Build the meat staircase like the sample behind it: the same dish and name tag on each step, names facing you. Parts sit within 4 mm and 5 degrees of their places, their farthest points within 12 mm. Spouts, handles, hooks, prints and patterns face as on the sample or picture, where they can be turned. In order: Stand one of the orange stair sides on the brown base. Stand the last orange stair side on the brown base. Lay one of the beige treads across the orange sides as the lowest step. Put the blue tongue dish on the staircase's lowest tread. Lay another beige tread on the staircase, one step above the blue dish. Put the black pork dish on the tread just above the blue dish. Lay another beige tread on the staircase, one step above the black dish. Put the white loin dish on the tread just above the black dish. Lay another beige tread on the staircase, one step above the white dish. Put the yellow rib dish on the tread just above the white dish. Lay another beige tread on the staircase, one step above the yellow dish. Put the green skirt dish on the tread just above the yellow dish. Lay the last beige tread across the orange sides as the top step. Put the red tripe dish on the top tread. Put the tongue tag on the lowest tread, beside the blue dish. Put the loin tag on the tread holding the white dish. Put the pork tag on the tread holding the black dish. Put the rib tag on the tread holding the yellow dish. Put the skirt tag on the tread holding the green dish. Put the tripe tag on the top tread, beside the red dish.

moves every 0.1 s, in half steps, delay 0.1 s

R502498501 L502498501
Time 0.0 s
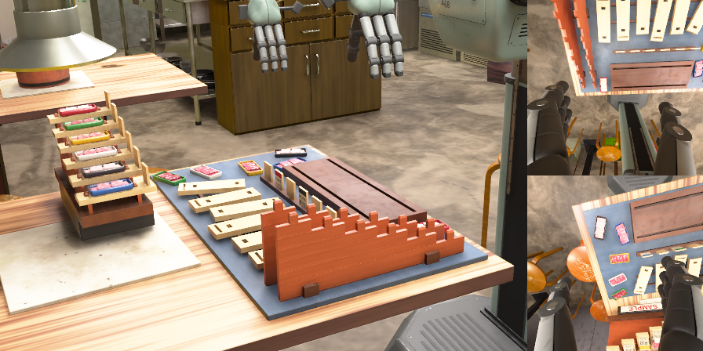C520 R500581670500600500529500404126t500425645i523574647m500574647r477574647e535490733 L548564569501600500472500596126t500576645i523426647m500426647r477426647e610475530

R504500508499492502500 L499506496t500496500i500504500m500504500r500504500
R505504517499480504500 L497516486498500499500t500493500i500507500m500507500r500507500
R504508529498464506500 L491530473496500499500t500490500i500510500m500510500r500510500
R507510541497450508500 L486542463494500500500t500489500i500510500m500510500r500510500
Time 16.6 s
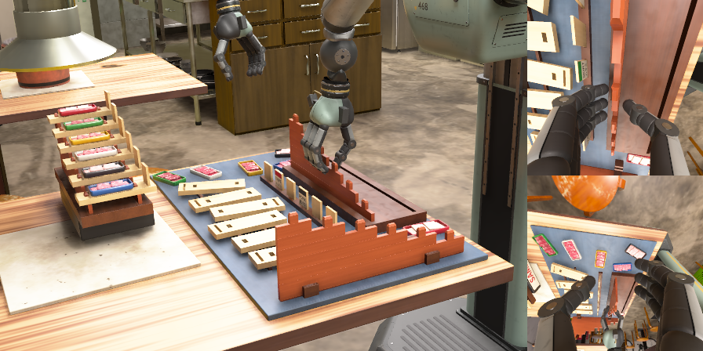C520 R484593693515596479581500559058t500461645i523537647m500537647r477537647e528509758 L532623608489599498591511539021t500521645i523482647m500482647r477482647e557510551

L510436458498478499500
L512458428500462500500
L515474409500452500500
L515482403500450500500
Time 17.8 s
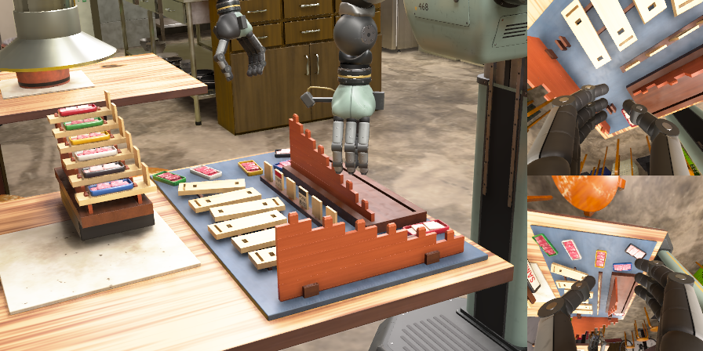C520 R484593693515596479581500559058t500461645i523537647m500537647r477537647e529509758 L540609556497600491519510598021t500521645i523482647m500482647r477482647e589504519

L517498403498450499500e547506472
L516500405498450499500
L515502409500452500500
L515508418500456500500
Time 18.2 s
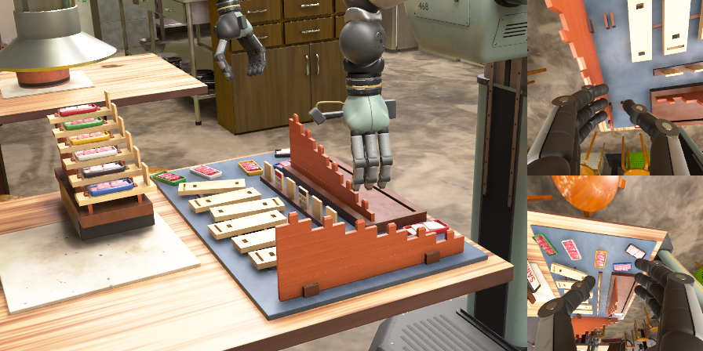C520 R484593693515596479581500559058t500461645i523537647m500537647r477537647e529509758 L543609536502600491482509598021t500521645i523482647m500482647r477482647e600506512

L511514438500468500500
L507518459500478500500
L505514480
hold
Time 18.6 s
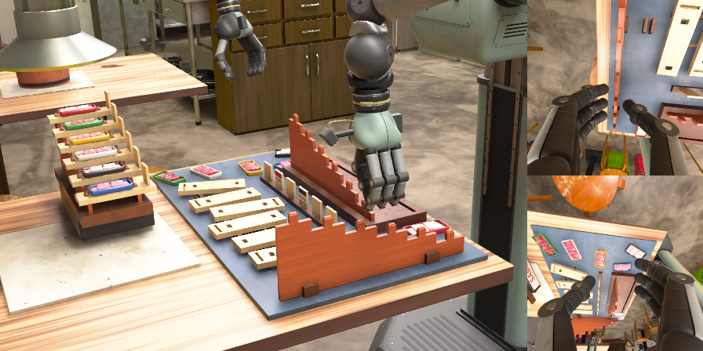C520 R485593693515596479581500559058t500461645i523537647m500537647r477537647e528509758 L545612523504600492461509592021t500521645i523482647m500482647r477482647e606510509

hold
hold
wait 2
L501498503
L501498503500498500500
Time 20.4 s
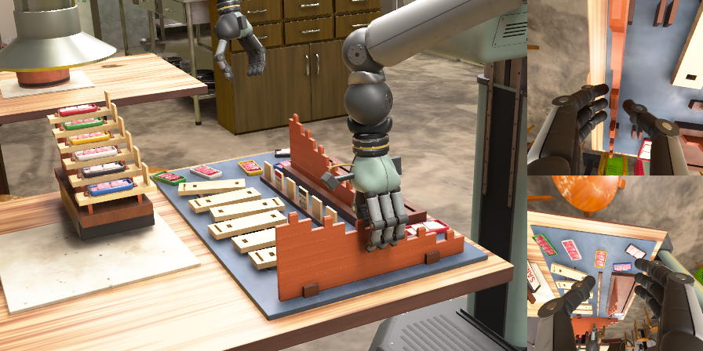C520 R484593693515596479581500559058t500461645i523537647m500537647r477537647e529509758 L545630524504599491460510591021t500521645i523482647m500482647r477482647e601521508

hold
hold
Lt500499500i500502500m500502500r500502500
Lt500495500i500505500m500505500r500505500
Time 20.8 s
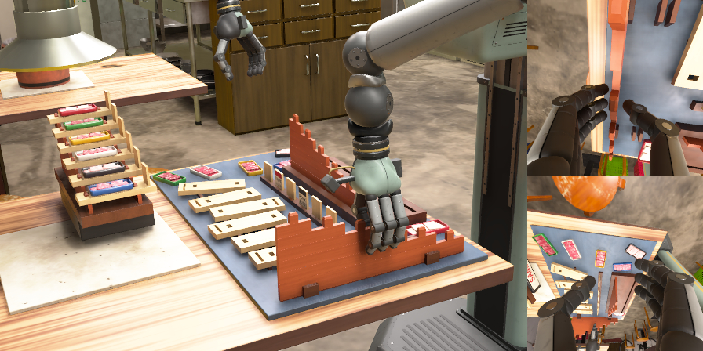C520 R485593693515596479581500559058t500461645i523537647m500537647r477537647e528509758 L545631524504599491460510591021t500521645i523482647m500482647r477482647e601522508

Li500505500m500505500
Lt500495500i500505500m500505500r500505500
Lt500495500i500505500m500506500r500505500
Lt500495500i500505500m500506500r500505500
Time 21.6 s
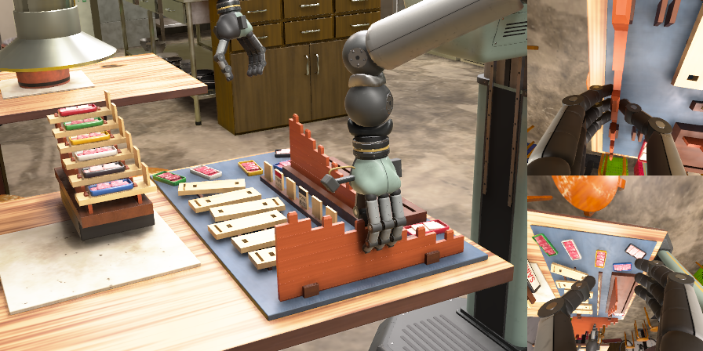C520 R485593693515596479581500559058t500461645i523537647m500537647r477537647e528509758 L545631524504599491460510591004t500513646i523491648m500491648r477491647e601522508

Lt500481490i500510495m500510495r500509495
Lt500473484i500513493m500514493r500512493
L502496501t500474486
L502480501r500512494
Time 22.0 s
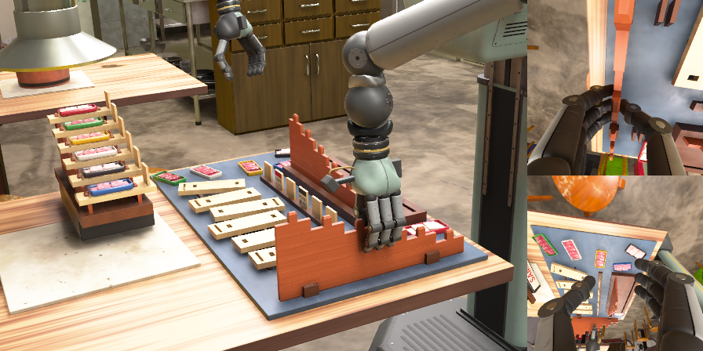C520 R484593693515596479581500559058t500461645i523537647m500537647r477537647e528509758 L545631524504599491460510591001t500512644i523493646m500493647r477492646e601522508

L503458504502502501500
L504440522502510501500
L508428547500522500500
L508424569498532499500e492456512
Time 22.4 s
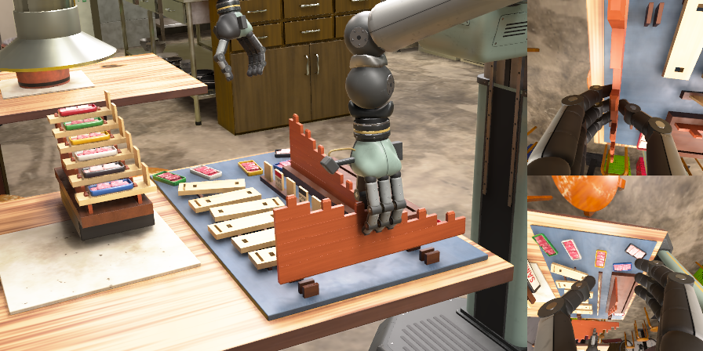C520 R485593693515597479581500559058t500461645i523537647m500537647r477537647e528509758 L546622527503600491465509593001t500511644i523492646m500492647r477492646e604518508

L508428582500538500500e485454517
L511434589500542500500e478446525
L511440589500542500500e473438531
L511444590500542500500e470444534
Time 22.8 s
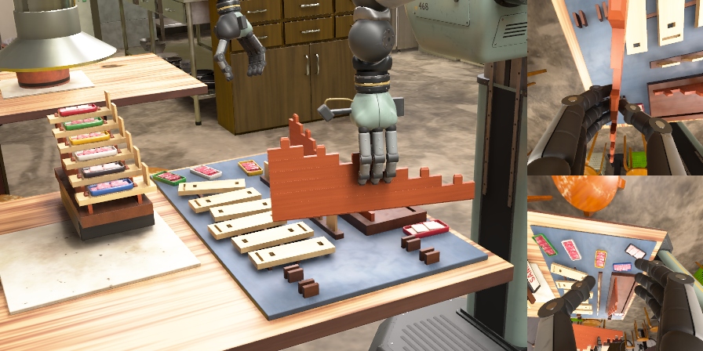C520 R484593693515596479581500559058t500461645i523537647m500537647r477537647e528509758 L547607544500599490494510599001t500511644i523492646m500492647r477492646e602508511

L511446593501544498500e470452532
L512448596501546498500e467446544
L512454596500546500500e467438553
L513458598500546500500e464446554
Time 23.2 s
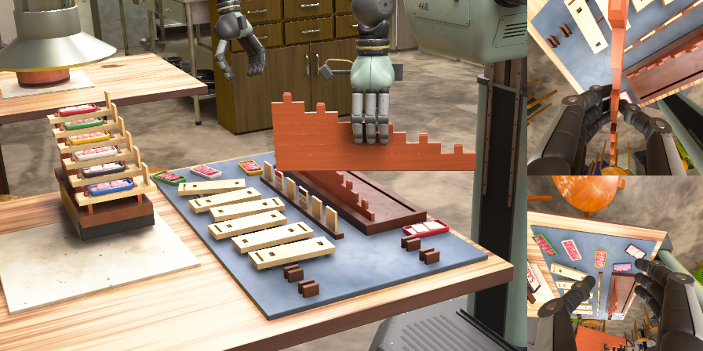C520 R484593693515597479581500559058t500461645i523537647m500537647r477537647e528509758 L549596564498599490526510596001t500511644i523492646m500492647r477492646e595496519

L512462600503548499500e461458554
L511470602503548499500
L511480602502548501500
L514494606502550501500
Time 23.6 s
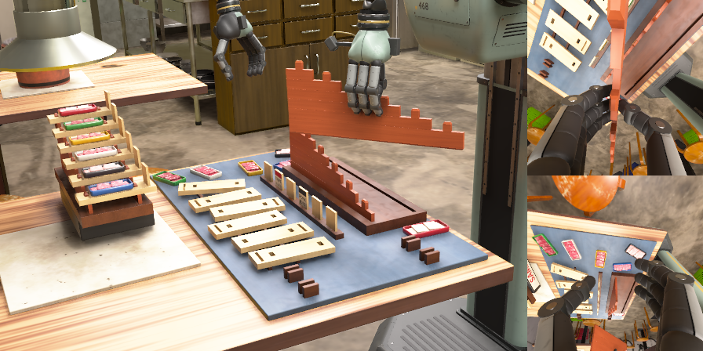C520 R484593693515596479581500559058t500461645i523537647m500537647r477537647e528509758 L551589586495599491559510580001t500511644i523492646m500492647r477492646e587485532

L514508601500548500500
L512530596500546500500
L511550586503542499500
L510574570503532499500
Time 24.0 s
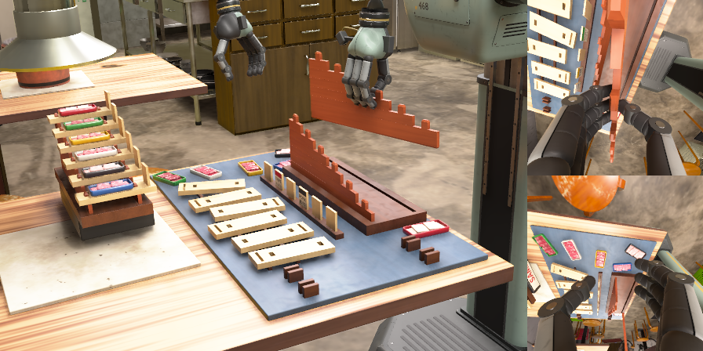C520 R484593694515596479581500559058t500461645i523537647m500537647r477537647e528509758 L553593608492599493583510555001t500511644i523492646m500492647r477492646e573484548

L508590551502524501500
L505594530502516501500
L504590518502510501500
L504574506
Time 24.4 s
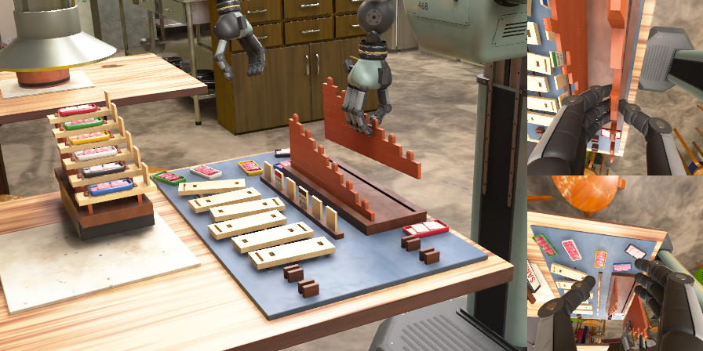C520 R484593694515596479581500559058t500461645i523537647m500537647r477537647e528509758 L554612618492600495591509540001t500511644i523492646m500492647r477492646e559496561

L504550502
L503524499
hold
Lt500476487i500514494m500515493
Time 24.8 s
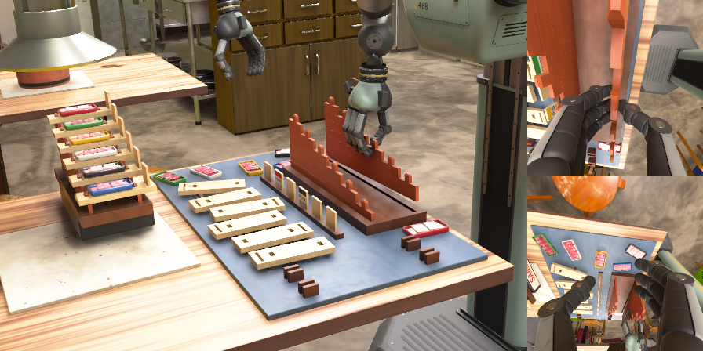C520 R484593693515596479581500559058t500461645i523537647m500537647r477537647e528509758 L554622619492600495591509539001t500511644i523492646m500492647r477492646e554506564

hold
L503498499
L503504499503502504500
L501510498506502505500
L502508496504502504500
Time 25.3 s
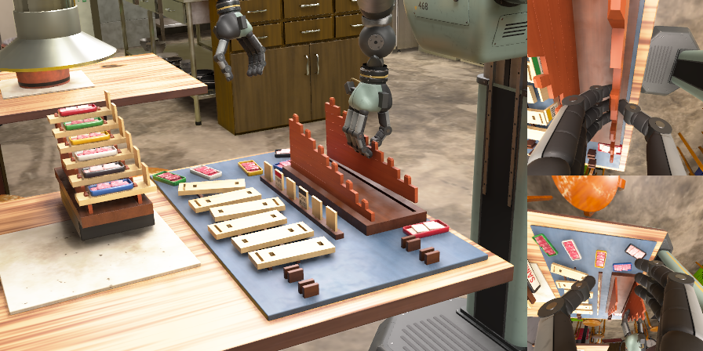C520 R484593694515596478581500559058t500461645i523537647m500537647r477537647e528509758 L554623619490599497592510539001t500511644i523492647m500492647r477492646e554506563

L502502496
hold
hold
hold
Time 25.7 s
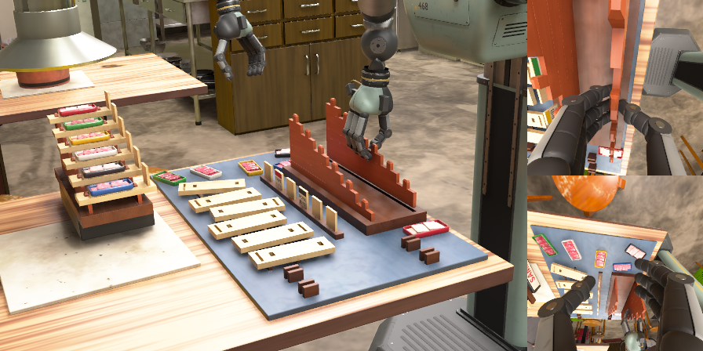C520 R484593693515596479581500559058t500461645i523537647m500537647r477537647e528509758 L554624619489599498592511538001t500511644i523492647m500492647r477492646e554507562

L503502499
L503506499
L502508501
L502508501
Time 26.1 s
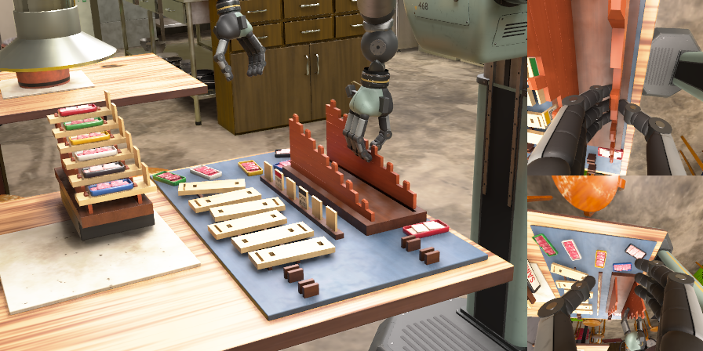C520 R484593693515596479581500559058t500461645i523537647m500537647r477537647e528509758 L554625619489599498592511538001t500511644i523492647m500492647r477492646e553508562

L503508499
L503510499
L503510499
L502512501
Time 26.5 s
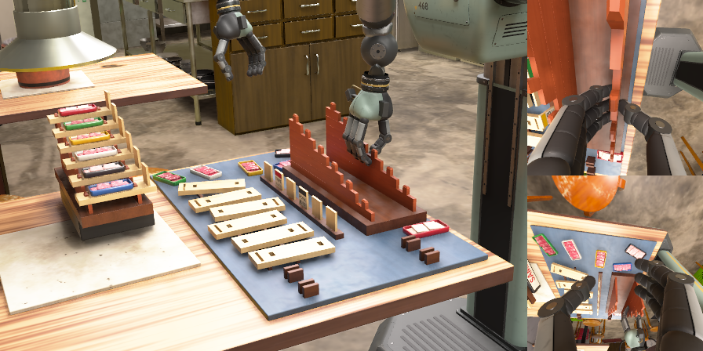C520 R485593693515596479581500559058t500461645i523537647m500537647r477537647e528509758 L554627619489599498592511538001t500511644i523492646m500492647r477492646e553510563

L502514501
L502516501501500498500
L502516501
L502516501
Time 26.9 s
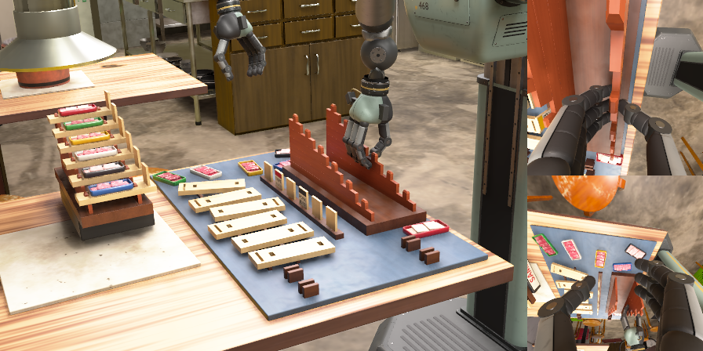C520 R485593693515596479581500559058t500461645i523537647m500537647r477537647e528509758 L554629619489599498592510539001t500511644i523492646m500492647r477492646e552512563

L502516501
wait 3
L503504499
L503502499
L503498499
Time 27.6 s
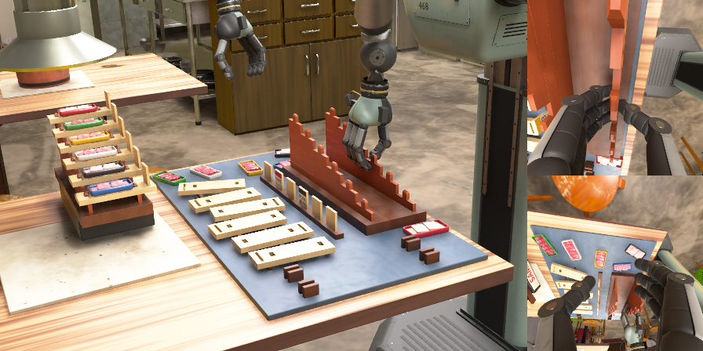C520 R484593693515596479581500559058t500461645i523537647m500537647r477537647e528509758 L554630619490599498592510539001t500511644i523492646m500492647r477492646e552513563

L503496499
L503496499
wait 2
Lt500488495i500507497m500508497r500506498
Lt500499500i500501500m500501500r500501500
Lt500501500i500499500m500499500r500499500
hold
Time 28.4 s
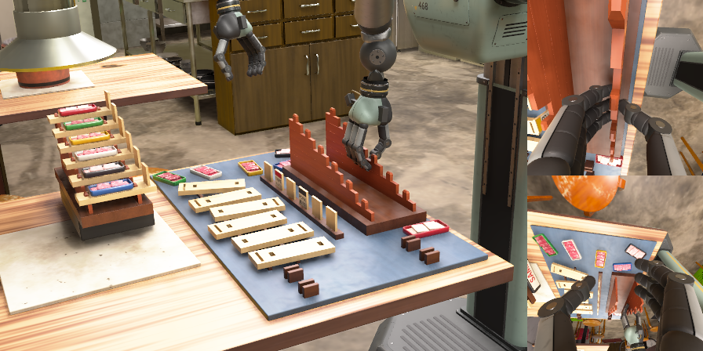C520 R484593693515596479581500559058t500461645i523537647m500537647r477537647e528509758 L554629619490599498592510539003t500513645i523491647m500491647r477491647e552512563

Lt500500499i500499499m500499499r500499499
Lt500500499
Lt500504499i500495499m500495499r500495499
Lt500510500i500490500m500490500r500491500
Lt500514500i500488500m500487500r500488501
Lt500514500i500487500m500487500r500487501
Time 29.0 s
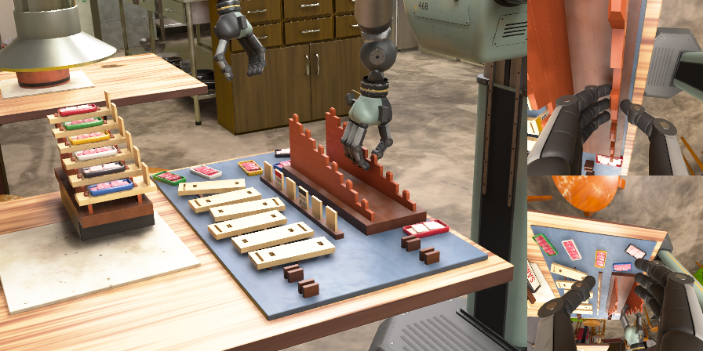C520 R484593693515596479581500559058t500461645i523537647m500537647r477537647e528509758 L554629619490599498592510539016t500519644i523484646m500484646r477485646e552512563

Lt500513500i500488500m500488500r500487500
Lt500512500i500488500m500488500r500487500
Lt500510500i500490500m500490500r500489500
Lt500506500m500493500
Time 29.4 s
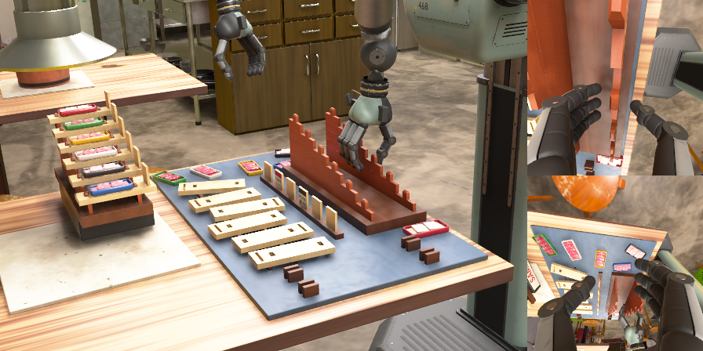C520 R484593693515596479581500559058t500461645i523537647m500537647r477537647e528509758 L554629619490599498592510539045t500533645i523470646m500470647r477470646e552512563

Lt500502500
hold
L503488499
L503470499
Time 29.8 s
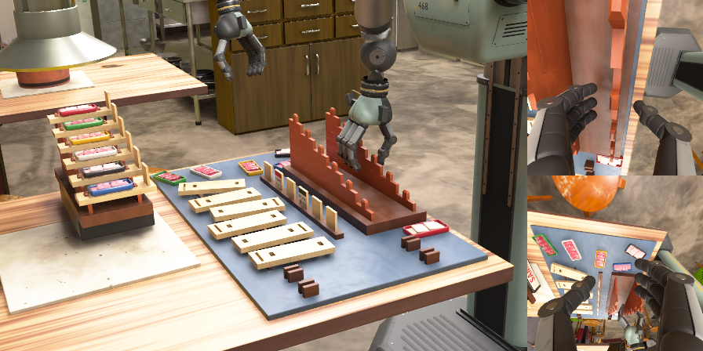C520 R484593693515596479581500559058t500461645i523537647m500537647r477537647e528509758 L554629619490599498592510539054t500537644i523465646m500465647r477465646e552512563

L499446497500496500500
L495424493500492500500
L474426480500480500500
L446446461501460498500
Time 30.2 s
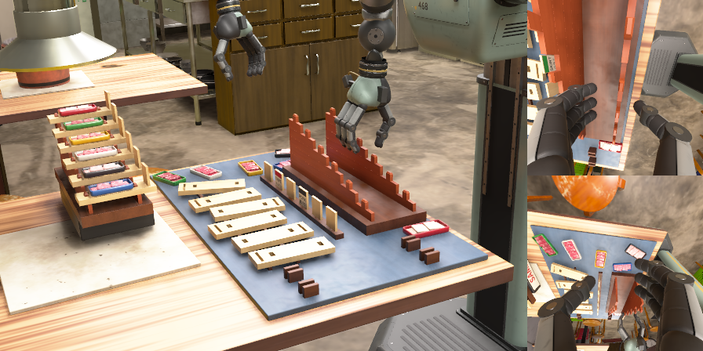C520 R484593694515596479581500559058t500461645i523537647m500537647r477537647e528509758 L552616618489599498590510543054t500537644i523465646m500465647r477465646e555504560

L426470447503444495500
L417486443503438495500e517500466
L417498443502438496500
L417504443501438498500
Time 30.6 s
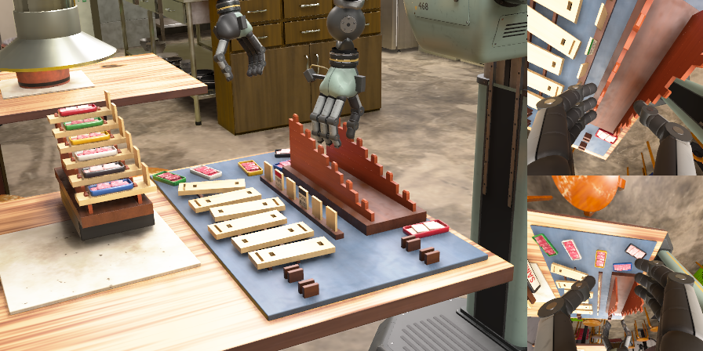C520 R484593693515596479581500559058t500461645i523537647m500537647r477537647e528509758 L536611607494600496565507575054t500537644i523465646m500465647r477465646e561500551

L421508444503440499500
L419512443503440499500
L421518444504442497500
L419524443503440499500
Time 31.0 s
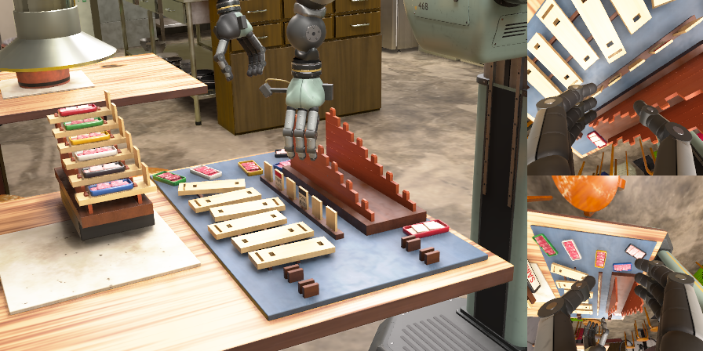C520 R484593693515596479581500559058t500461645i523537647m500537647r477537647e528509758 L518613595498600496525504597054t500537644i523465646m500465647r477465646e561505547

L422528445503442499500
L426532447504442500500
L429542449504446502500
L438552453504452502500
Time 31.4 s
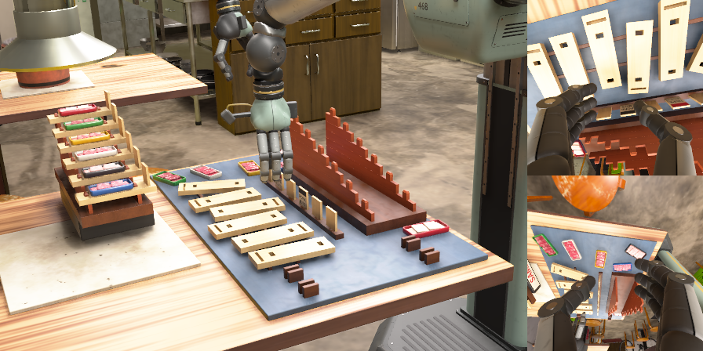C520 R484593693515596479581500559058t500461645i523537647m500537647r477537647e529509758 L501620583501600499482501598054t500537644i523465646m500465647r477465646e558514548

L453554465502464501500
L474548480501480503500
L490532493499490502500
L501514498
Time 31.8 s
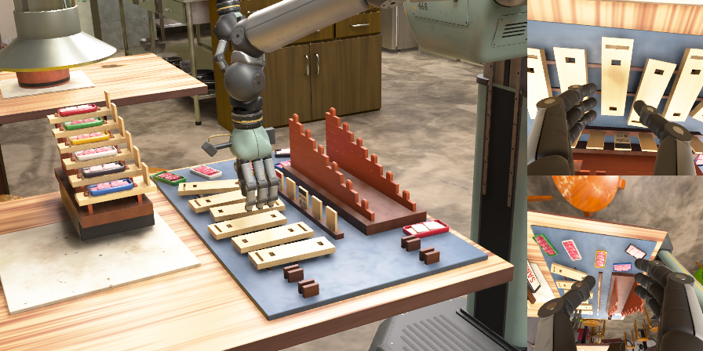C520 R484593693515596479581500559058t500461645i523537647m500537647r477537647e529509758 L492632577501600501460500592054t500537644i523465646m500465647r477465646e554525552

L503500499499500502500
hold
hold
hold
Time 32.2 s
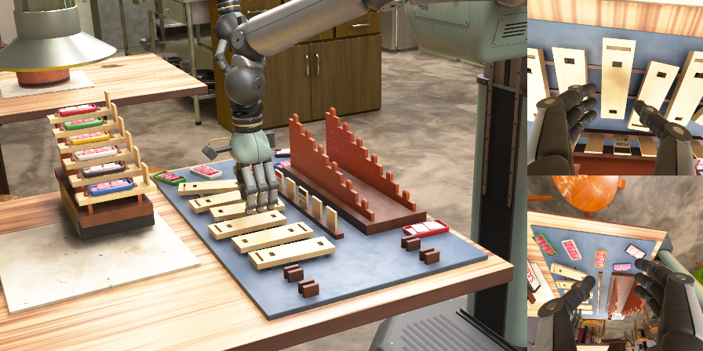C520 R484593693515596479581500559058t500461645i523537647m500537647r477537647e529509758 L491632577500600500459500591054t500537644i523465646m500465647r477465646e554527553

L503506499
L502516496
L502526496502502501500
L501530498
L501530498
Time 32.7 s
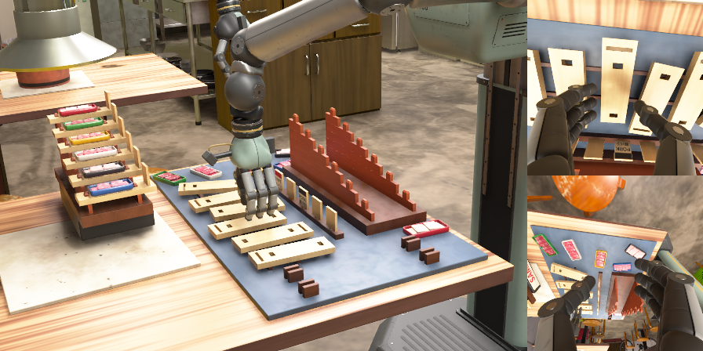C520 R484593693515596479581500559058t500461645i523537647m500537647r477537647e529509758 L491636576500600500460500592054t500537644i523465646m500465647r477465646e554529553

L503526499
L503520499
L503512499
L503506499
